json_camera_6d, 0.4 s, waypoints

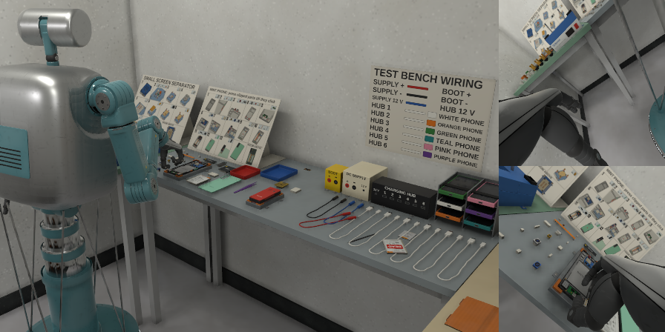R -297 8 1968, 1 93 36, 67 -27 69, 13, tips 17 27 106, 17 66 108, 7 44 74. L -885 151 1943, 1 93 35, -45 32 -84, 96, tips 15 12 123, 21 -106 124, 4 -106 125. Base. Camera 1543, -1 -93 -36
{"right": {"position": [-0.297, 0.008, 1.968], "rotation": [-0.741, -0.231, 0.631, 0.672, -0.273, 0.689], "gripper": 0.013, "thumb": [0.017, 0.027, 0.106], "index": [0.017, 0.066, 0.108], "middle": [0.007, 0.044, 0.074]}, "left": {"position": [-0.885, 0.151, 1.943], "rotation": [0.895, 0.151, -0.420, -0.446, 0.321, -0.835], "gripper": 0.096, "thumb": [0.015, 0.012, 0.123], "index": [0.021, -0.106, 0.124], "middle": [0.004, -0.106, 0.125]}, "base": [0.000, 0.000, 0.000]}

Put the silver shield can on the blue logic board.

{"right": {"position": [-0.296, 0.008, 1.968], "rotation": [-0.741, -0.229, 0.631, 0.671, -0.270, 0.690], "gripper": 0.013, "thumb": [0.017, 0.028, 0.106], "index": [0.017, 0.066, 0.107], "middle": [0.007, 0.044, 0.074]}, "left": {"position": [-0.885, 0.151, 1.943], "rotation": [0.895, 0.151, -0.420, -0.446, 0.321, -0.835], "gripper": 0.096, "thumb": [0.015, 0.012, 0.123], "index": [0.021, -0.106, 0.124], "middle": [0.004, -0.106, 0.125]}, "base": [0.004, 0.005, 0.000]}
